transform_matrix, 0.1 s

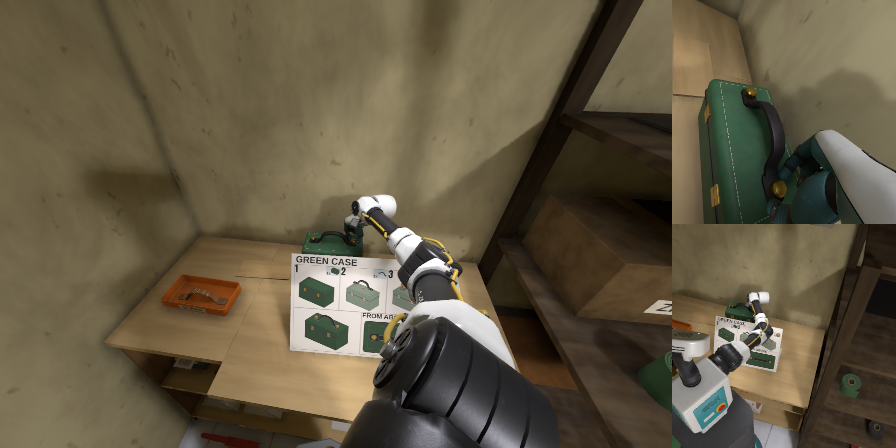R 412 -709 945, 0 0 -100, 97 -25 0, 14, tips 14 27 124, 16 67 125, 6 45 68, -10 41 62, -22 40 56. Base. Head -54 37. Camera 42 -78 1568, 47 -65 -60, -81 -58 0
matrix: 0.249 0.969 -0.002 0.412 0.969 -0.249 -0.004 -0.709 -0.004 -0.001 -1.000 0.945; gripper: 0.014; thumb: 0.014 0.027 0.124; index: 0.016 0.067 0.125; middle: 0.006 0.045 0.068; ring: -0.010 0.041 0.062; little: -0.022 0.040 0.056
base: 0.000 0.000 0.000
head: -0.951 0.641

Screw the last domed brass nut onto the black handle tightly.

matrix: 0.236 0.972 -0.004 0.412 0.972 -0.236 -0.005 -0.708 -0.005 -0.003 -1.000 0.945; index: 0.016 0.066 0.125; middle: 0.006 0.045 0.069; ring: -0.010 0.040 0.064; little: -0.021 0.039 0.057
